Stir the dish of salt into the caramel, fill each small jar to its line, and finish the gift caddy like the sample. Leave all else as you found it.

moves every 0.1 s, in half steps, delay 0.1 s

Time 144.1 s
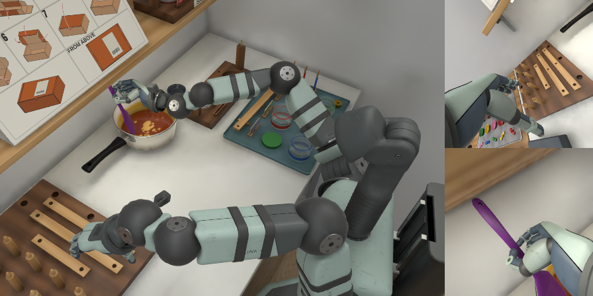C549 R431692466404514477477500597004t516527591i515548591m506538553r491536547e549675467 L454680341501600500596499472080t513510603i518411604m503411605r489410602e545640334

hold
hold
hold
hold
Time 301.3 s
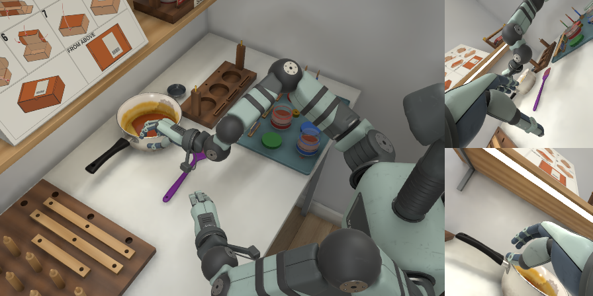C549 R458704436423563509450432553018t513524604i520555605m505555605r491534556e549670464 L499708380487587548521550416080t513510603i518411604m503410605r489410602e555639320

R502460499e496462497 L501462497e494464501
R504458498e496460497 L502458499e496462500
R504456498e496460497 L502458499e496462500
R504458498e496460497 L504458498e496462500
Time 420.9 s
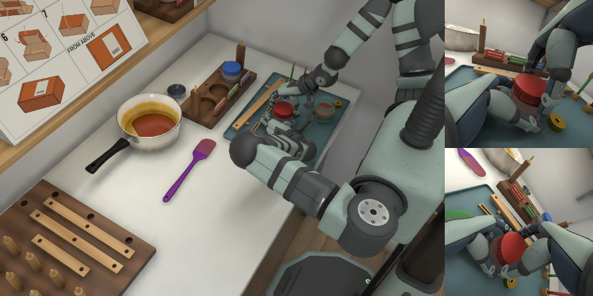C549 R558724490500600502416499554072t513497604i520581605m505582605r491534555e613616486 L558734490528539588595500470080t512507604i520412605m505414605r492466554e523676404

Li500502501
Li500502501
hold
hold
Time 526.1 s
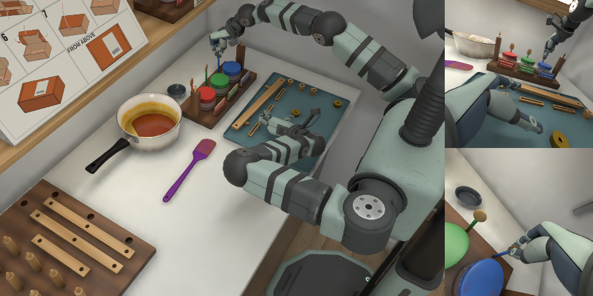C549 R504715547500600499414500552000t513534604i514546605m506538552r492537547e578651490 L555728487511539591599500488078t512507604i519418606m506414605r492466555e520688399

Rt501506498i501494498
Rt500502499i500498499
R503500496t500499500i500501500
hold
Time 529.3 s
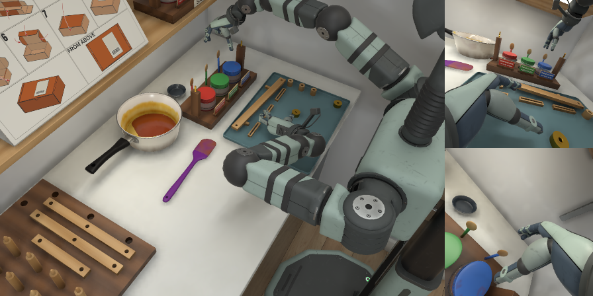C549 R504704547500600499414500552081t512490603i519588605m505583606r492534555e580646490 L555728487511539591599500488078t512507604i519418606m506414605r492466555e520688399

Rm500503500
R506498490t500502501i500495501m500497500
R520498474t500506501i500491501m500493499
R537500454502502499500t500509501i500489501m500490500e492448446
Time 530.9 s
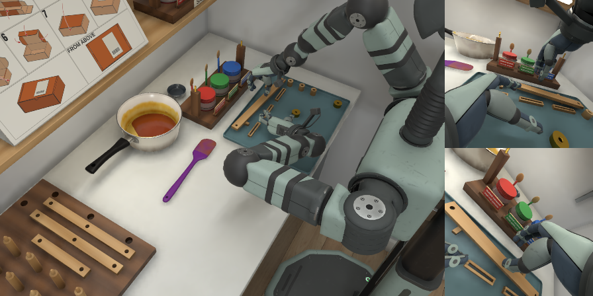C549 R539722508500600500417500556037t513512605i520562605m505561605r492534555e587619462 L555728487511539591599500488078t512507604i519418606m506414605r492466555e520687399

Rt500507499i500497499m500498499r500500499
Rt500502500i501500500m500501500r500500501
Rt500501500i500501500m500501500
hold
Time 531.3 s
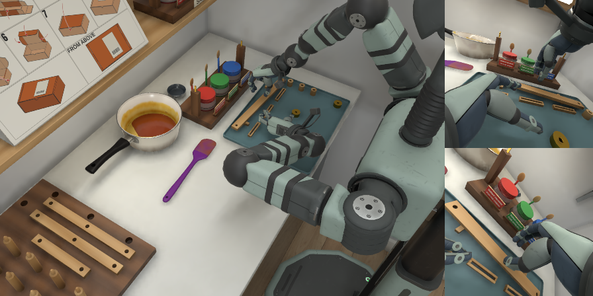C549 R539722508500600500417500556032t513517604i520561605m505561605r492534555e587619461 L555728487511539591599500488078t512507604i519418606m506414605r492466555e520688399

R499498498
R498498501
R500498500
hold
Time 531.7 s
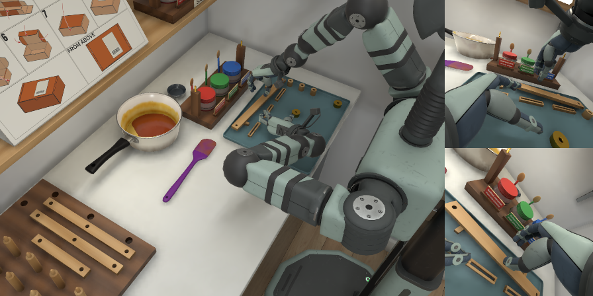C549 R539722508500600500417500556033t513516605i520562605m505562605r492534556e587619461 L555728487511539591599500488078t512507604i519418606m506414605r492466555e520688399

hold
R503532496500504500500
R507564496500508500500e468536528
R505568497e476536540
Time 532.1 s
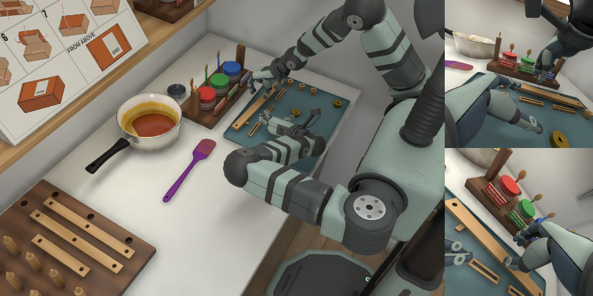C549 R539726508500600500418500558033t513516605i520562605m505562605r492534556e586620462 L555728487511539591599500488078t512507604i519418606m506414605r492466555e520688399

R502550499e484530533
R502524499e489518517
R503506496e494506506
Re496504502
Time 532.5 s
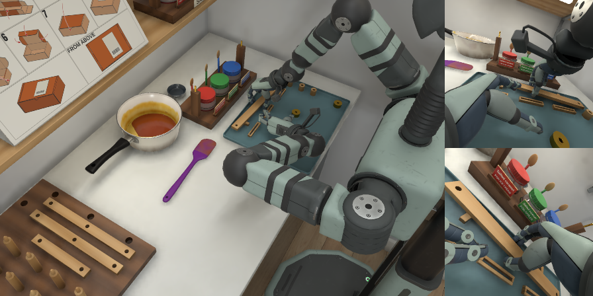C549 R539735508500600500419500559033t513516605i520562605m505562605r492534556e582626468 L555728488512539591599500488078t512507604i519418606m506414605r492466555e520688399

hold
Rt500502500i500499500m500498500
Rt500505500i500495500m500495500
Rt500505500
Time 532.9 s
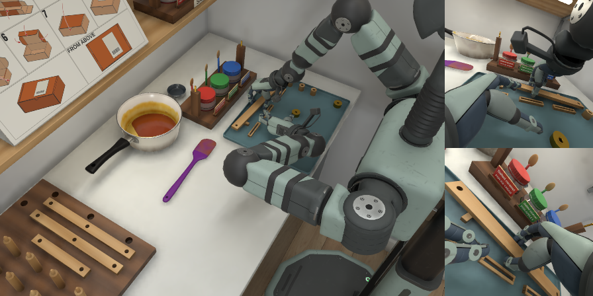C549 R539736508500600500419500559033t513516605i520562605m505562605r492534556e582626468 L555728487512539591599500488078t512507604i519418606m506414605r492466555e520687399

Rt500505500i500495500m500495500
Rt500505500i500495500m500495500
Rt500504500i500495500m500495500
Rt500501500i500499500m500499500
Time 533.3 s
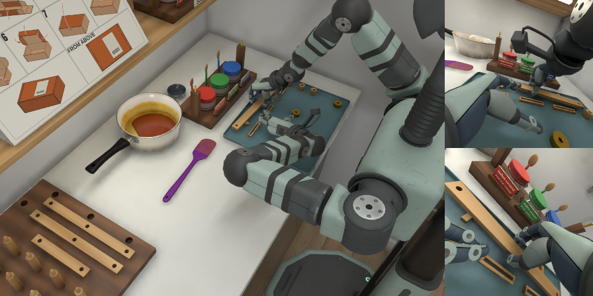C549 R539736508500600500419500559022t513522605i520556605m505556606r492534556e582626468 L555728487511539591599500488078t512507604i519418606m506414605r492466555e520687399

Rt500506498i500499499m500498499r500500498
Rt501507498i500499499
Rt501508498i500497499m500496499r500500497
R502496499
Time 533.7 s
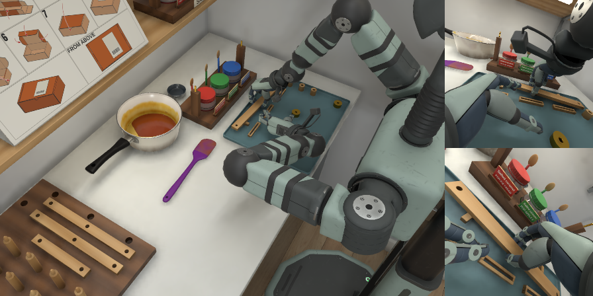C549 R539736508500600500419500559021t513522604i520556605m505556606r492534555e582626468 L555728487511539591599500488078t512507604i519418606m506414605r492466555e520687399

R502482499t500506499i499496500r500500498
R499466498r500500498
R495448498
R488434502r500500498
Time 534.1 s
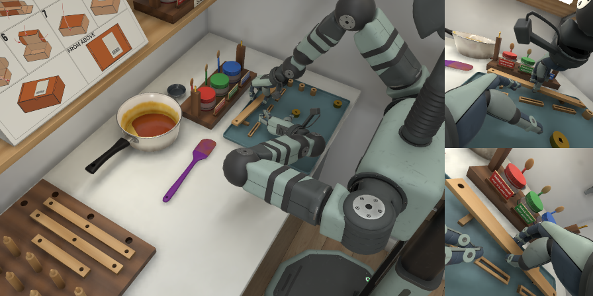C549 R539731508500600500419500559020t513522605i520555606m506555606r492534552e584624467 L555728487511539591599500488078t512507604i519418606m506414605r492466555e520687399

R467426511500498500500
R449426518500496500500
R437426522500496500500
R434426521500496500500
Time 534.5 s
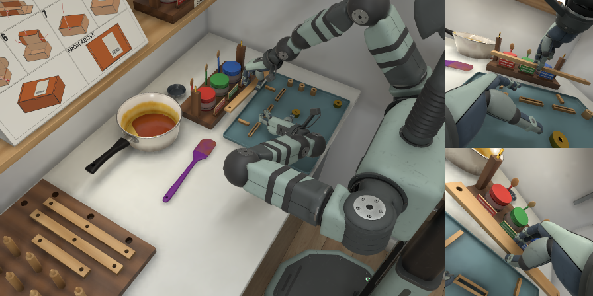C549 R533718510500600500418500558020t513522605i520555606m506555606r492534550e589618464 L555728487511539591599500488078t512507604i519418606m506414605r492466555e520687399

R438428519500496500500
R436428520501496502500
R434430521501496502500
R434440521500494500500
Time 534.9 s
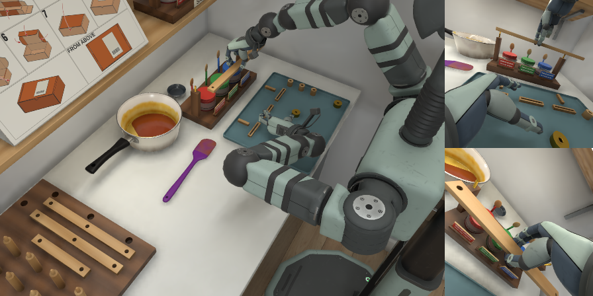C549 R517701516500600500417500555020t513522605i520555606m506555606r492534550e589618465 L555728487511539591599500488078t512507604i519418606m506414605r492466555e520687399

R439474521
R449508518501496502500
R469524510501498502500
R490524503
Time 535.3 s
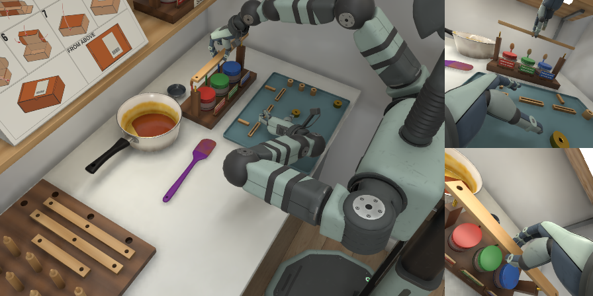C549 R504697520500600499415500552020t513522605i520555606m506555606r492534550e584625470 L555728487511539591599500488078t512507604i519418606m506414605r492466555e520687399

R503514496
hold
hold
hold
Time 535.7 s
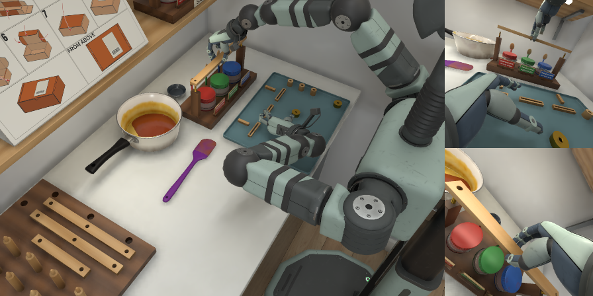C549 R504700520500600500415500552020t513522605i520555606m506555606r492534550e582627471 L555728487511539591599500488078t512507604i519418606m506414605r492466555e520687399

R498504496502498499500
R498506496
R500504496
hold
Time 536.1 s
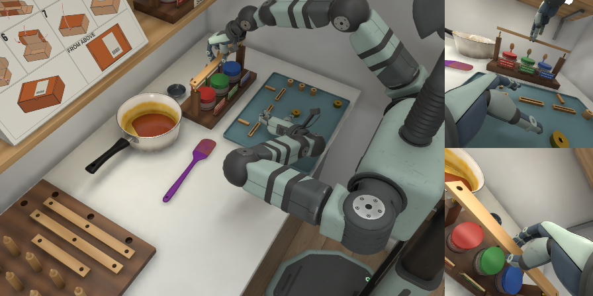C549 R503701520500600500414500552020t513522605i520555606m506555606r492534550e582627471 L555728487512539591599500488078t512507604i519418606m506414605r492466555e520687399

hold
hold
hold
R503498496502500499500
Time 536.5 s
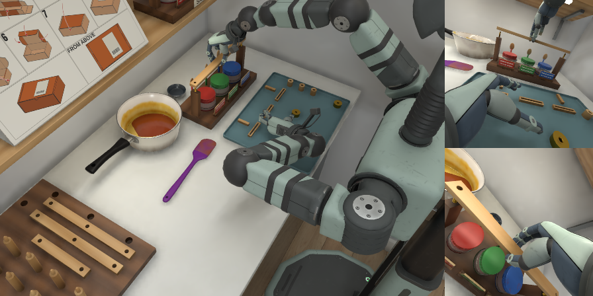C549 R504701520500600500414500552020t513522605i520555606m506555606r492534550e582627471 L555728487511539591599500488078t512507604i519418606m506414605r492466555e520687399

hold
R503500496
R504502498
R504504498
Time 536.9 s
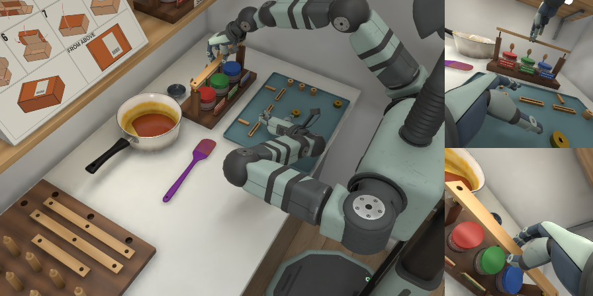C549 R504702520501600501414500552020t513522605i520555606m506555606r492534550e582627470 L555728487511539591599500488078t512507604i519418606m506414605r492466555e520687399

hold
R501502497
R501504497
R501504497
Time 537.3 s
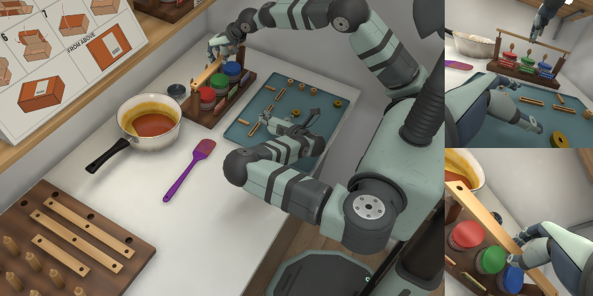C549 R504703520501600501414500552020t513522605i520555606m506555606r492534550e581628471 L555728487511539591599500488078t512507604i519418606m506414605r492466555e520687399

R501506497
R501508497
R503508496
R503508496
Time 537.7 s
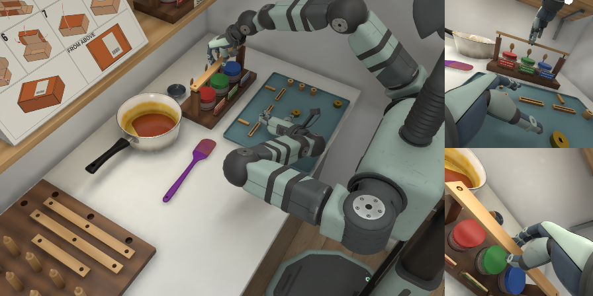C549 R504705520501600501414500552020t513522605i520555606m506555606r492534550e581628471 L555728487511539591599500488078t512507604i519418606m506414605r492466555e520687399

R501510497
R501510497
R502508499
R502506499
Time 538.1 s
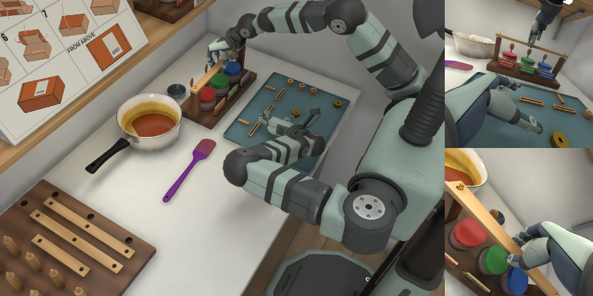C549 R504707520501600501414500552020t513522605i520555606m506555606r492534550e580629471 L555728487511539591599500488078t512507604i519418606m506414605r492466555e520687399

R502504499
hold
hold
Rt500505499i500498499m500497499r500501499
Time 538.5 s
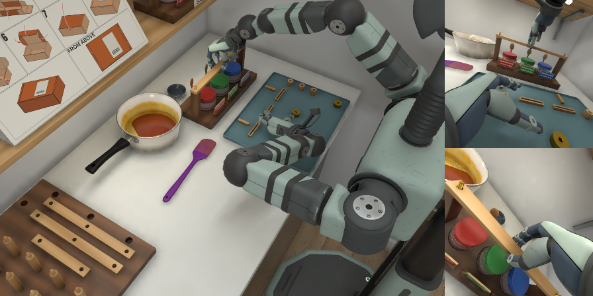C549 R504708520501600501414500552020t513522605i520555606m505555606r492534550e580630471 L555728487511539591599500488078t512507604i519418606m506414605r492466555e520687399

Rt500502500i500499500m500499500r500501500
Rt500499500i500501500m500501500r500499500
R503500496r500499501
Rt500499500i500501500m500501500
